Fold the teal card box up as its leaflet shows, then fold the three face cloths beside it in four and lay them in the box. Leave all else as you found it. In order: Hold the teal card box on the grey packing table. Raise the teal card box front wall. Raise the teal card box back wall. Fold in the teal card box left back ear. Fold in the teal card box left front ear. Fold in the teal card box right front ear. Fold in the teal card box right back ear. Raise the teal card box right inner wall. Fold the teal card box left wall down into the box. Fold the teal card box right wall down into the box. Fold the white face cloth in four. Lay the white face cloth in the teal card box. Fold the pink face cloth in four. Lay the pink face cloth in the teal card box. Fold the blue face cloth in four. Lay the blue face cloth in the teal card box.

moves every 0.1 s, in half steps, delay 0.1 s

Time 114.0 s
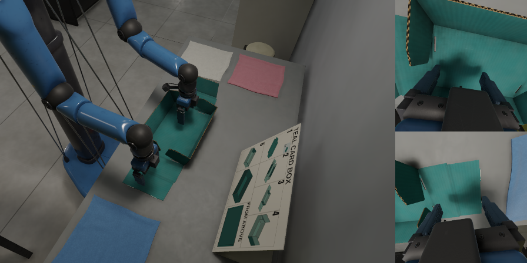C553 R468720365502600506461506408094e398661402 L501725439500600501460500408094e442658492

R493578488 L500550500
R498548497 L500532500
R500516500
hold
R500500500
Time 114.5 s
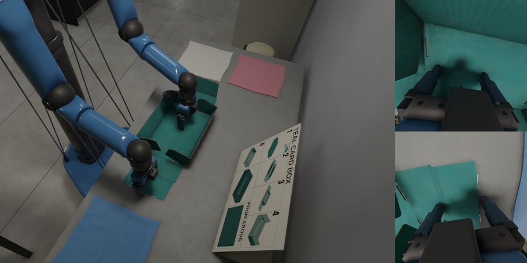C553 R467733362502600505461506408094e399661401 L501733439500600500460500408094e443657491

hold
hold
R498498501 L498500501
R496496501 L497498502
R494496502 L497496502
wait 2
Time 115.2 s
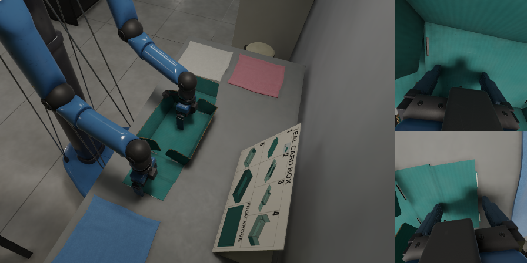C553 R466732362502600505461505408094e398661401 L501733439500600500460500408094e443657491

hold
L500504500
L500506500
hold
hold
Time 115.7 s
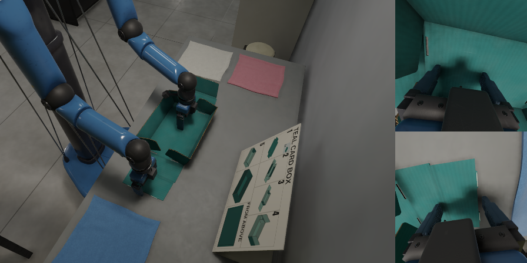C553 R466732362502600505461505408094e398661401 L501733439500600500460500408094e443657491

L500504500
L500508500
L498514501
L498520501
L498522501
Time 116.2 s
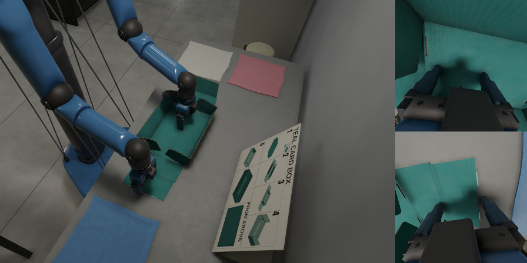C553 R466732362502600505461505408094e398661401 L501733439500600500460500408094e443657491

L498524501
hold
hold
R510506497501502502500 L498526501
R515510497 L498528501
R514508499
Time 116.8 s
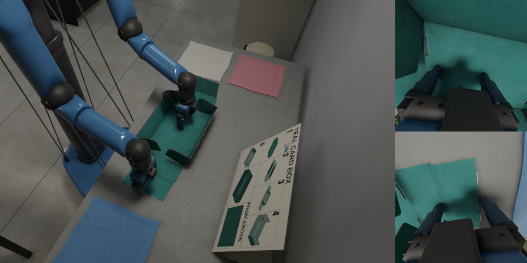C553 R466733362502600505460506408094e399661401 L501734439500600500460500408094e443657491

R508506501
R507504502
R508504504
R508504507
R508504507
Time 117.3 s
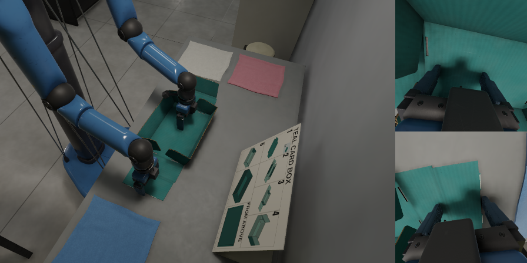C553 R468733363502600505460505408094e400661400 L501734439500600500460500408094e443657491

R508504507
R509504509
hold
hold
R509500508
R507496510
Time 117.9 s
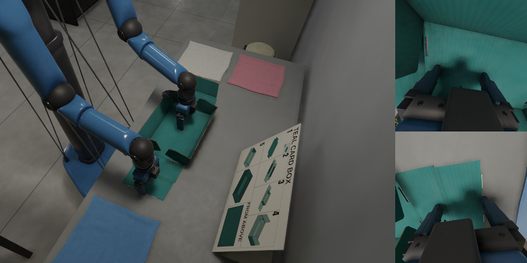C553 R468734364501600504460504408094e400661400 L501734439500600500460500408094e443657491

R508492511
R508490511
R508488511
R508488511
R508494511
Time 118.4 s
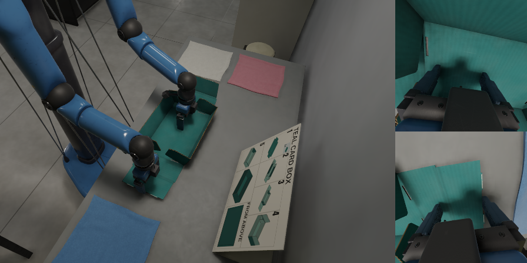C553 R468730364501600503460504408094e399661401 L501734439500600500460500408094e443657491

hold
hold
R508494511
R509484513
R512478516
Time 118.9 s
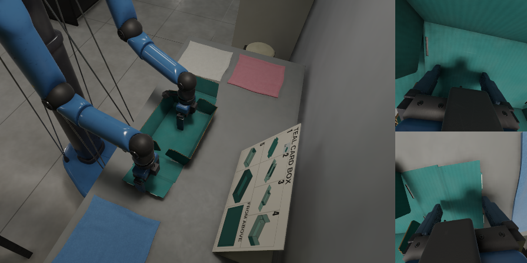C553 R468729364501600503460503408094e399661401 L501734439500600500460500408094e443657491

R513474521
R515472524
R516476525
R511488519
R508500511
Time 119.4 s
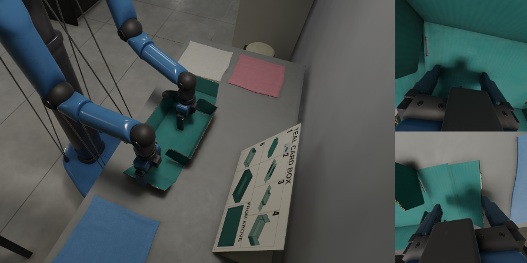C553 R470721368501600503460504409094e399661402 L501734439500600500460500408094e443657491

R506504505504500499500
hold
R506504505
R511496515
R514488527
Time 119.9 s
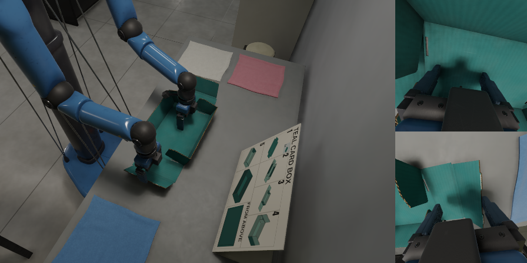C553 R470720369502600504460504409094e399661402 L501734439500600500460500408094e443657491

R519486533
R520488535
R520490537
R520494537
R522498536
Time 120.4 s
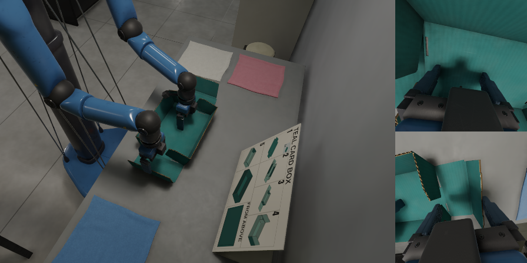C553 R474715378502600504460505409094e399661404 L501734439500600500460500408094e443657491

R520502535
R519506533
R518508529
R517510527
R515510521
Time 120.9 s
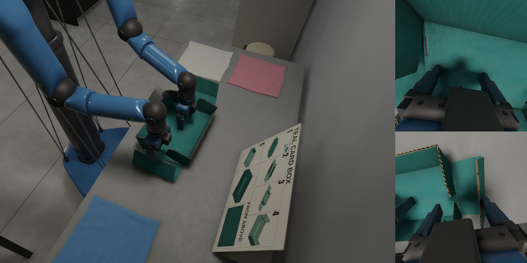C553 R478715387502600505460505409094e401661405 L501734439500600500460500408094e443657491

R507502502
R499492481
R492488469
R490488465
R489492461
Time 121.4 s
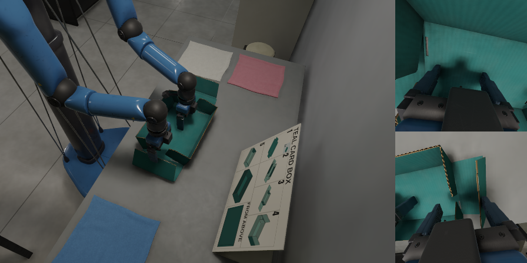C553 R478714387502600505460505409094e400661405 L501734439500600500460500408094e443657491

R489496458
R486500453497500502500
R483506450492500503500
R483514450492500503500
R487522455495500504500
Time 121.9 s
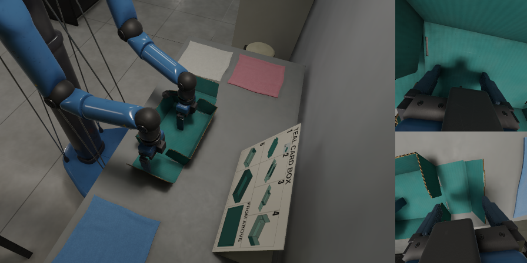C553 R473713375501600503460503408094e399661403 L501734439500600500460500408094e443657491

R493530470
R499536486
R503534498
R506526505
R509518509
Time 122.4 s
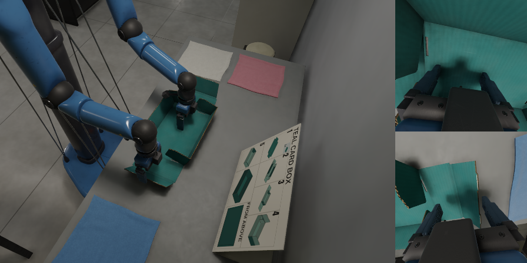C553 R470720369500600501460501408094e399661402 L501734439500600500460500408094e443657491

R508510507
R507504502
hold
hold
hold
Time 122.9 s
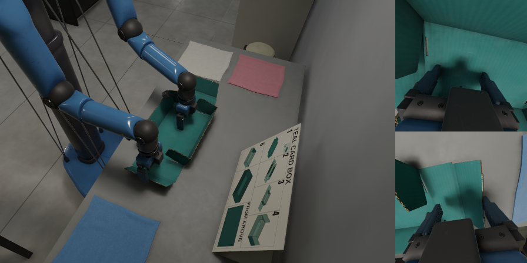C553 R471722370500600500460500408094e399661403 L501734439500600500460500408094e443657491

hold
R506504498
R509506499
hold
R506504498500500500500
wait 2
R504502499500500500460
R504500499500500500460
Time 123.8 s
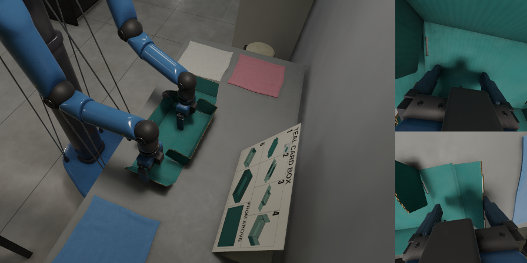C553 R471722370500600500460500408094e399661403 L501734439500600500460500408094e443657491

R503500498501500502460
R504502499501500502460
R504502499500500500460
R506500498500500500460
R505500496501500502460
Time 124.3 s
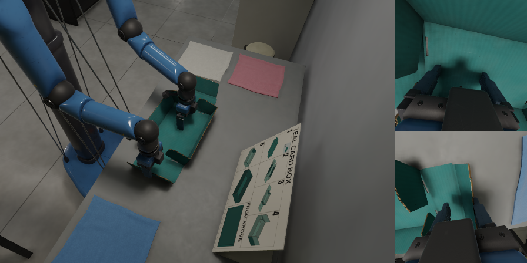C553 R471722370500600500460500408054e399661403 L501734439500600500460500408094e443657491

R504502499501500502460
hold
hold
R504508499500500500500
hold
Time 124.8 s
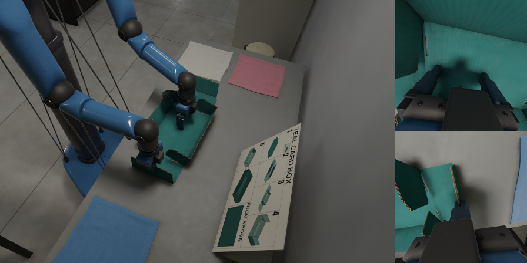C553 R471721370500600500460500408002e399661403 L501734439500600500460500408094e443657491

hold
R504504499
R504498499
R504492499
R506486501
R506482501
R507478502
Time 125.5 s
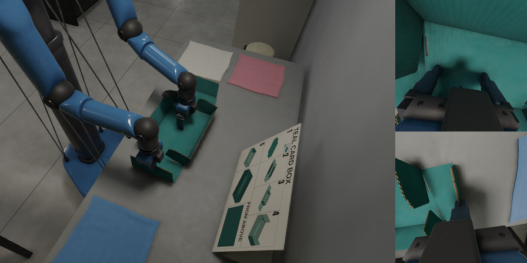C553 R471719370500600500460500408002e399661403 L501734439500600500460500408094e443657491

R508472507
R510468510
R512466516
R514466519
R515468524
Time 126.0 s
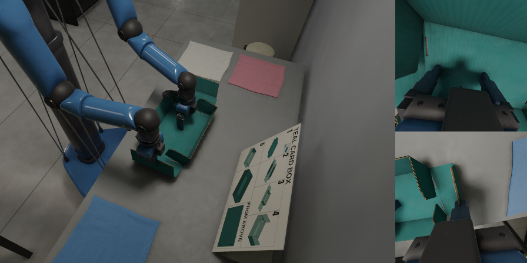C553 R472710373500600500460500408002e400661403 L501734439500600500460500408094e443657491

R518470529
R519474533
R520478535
R520484535
R520490535
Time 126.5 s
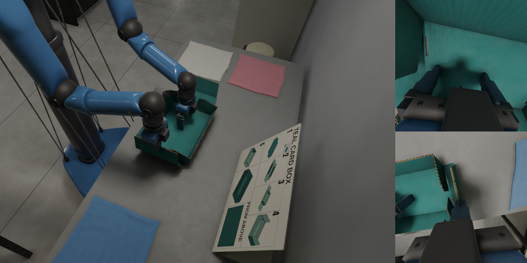C553 R476702381499600499460499408002e402660404 L501734439500600500460500408094e443657491

R518494531
R516498525
R512500516
R510502510
hold
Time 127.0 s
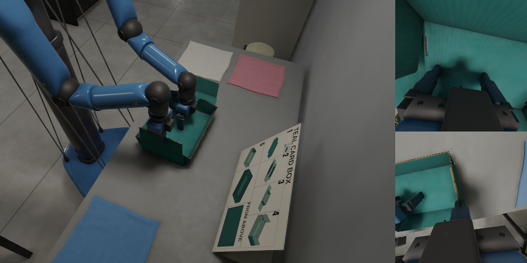C553 R479700389499600499460499408002e404660405 L501734439500600500460500408094e443657491

R506502501
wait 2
R503504500502500499540
R500506500502500499540
R500506497502500499540
R499506496503500500540
R495504486504500499540
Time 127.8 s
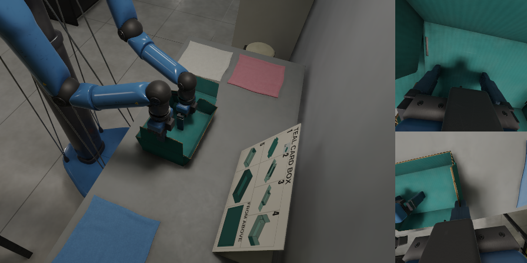C553 R479700389500600500460500408002e404660405 L501734439500600500460500408094e443657491

R493500473508500497534
R490498460512500493500
R486496451519500491500
R483496446523500491500
R481498444526500491500
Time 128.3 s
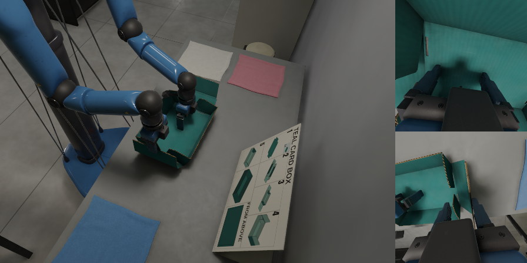C553 R476699382504599510460511409050e401661403 L501734439500600500460500408094e443657491

R481502444527500490500
R483504443529500489500
R483508443529500489500
R484514445529500489500
R486524453529500489500
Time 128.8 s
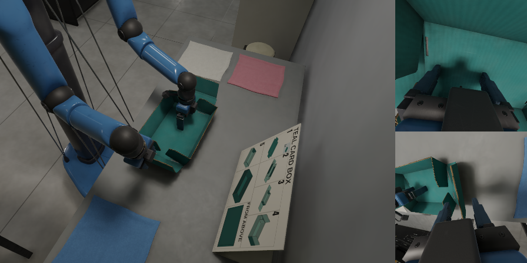C553 R469699367515592536463539415050e401660396 L501734439500600500460500408094e443657491

R490534463527500490500
R496542478526500491500
R502546493523500491500
R509546509514500495500
R512540516
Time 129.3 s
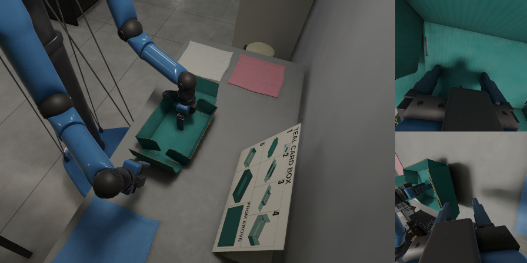C553 R466708359525578558469563429050e402658387 L501734439500600500460500408094e443657491

R508524511
hold
R506504498
hold
R506502501
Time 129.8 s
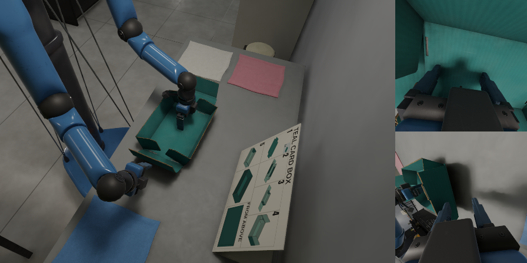C553 R467713362525577559469564430050e402658388 L501734439500600500460500408094e443657491

R513502518
R520504535
R524502542
R523498545
R523496545
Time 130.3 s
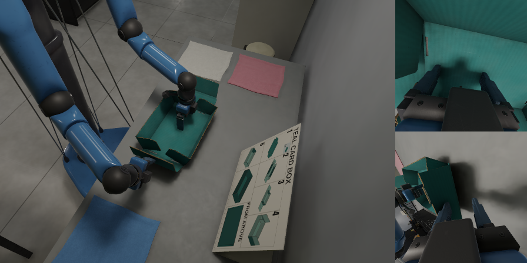C553 R470713368525577559469564430050e402659391 L501734439500600500460500408094e443657491

R523498545
R523500545
R524502542
R524506542
R521508539
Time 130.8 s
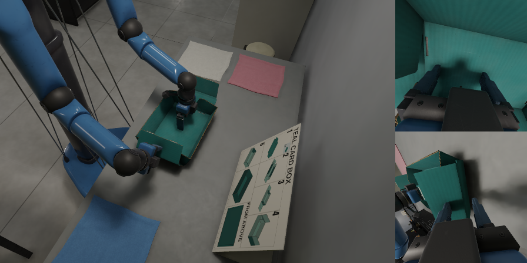C553 R475712381525577559469564430050e400660397 L501734439500600500460500408094e443657491

R514508522
hold
hold
hold
R511506512497500502500
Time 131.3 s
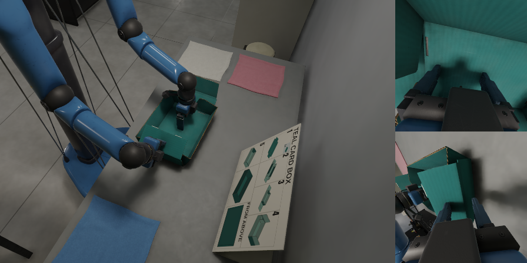C553 R478713386525577559469564430050e399660398 L501734439500600500460500408094e443657491

R515510524492500503500
R517510527486500505500
R516510525481500509500
R513512521477500512500
R511514515474500512500
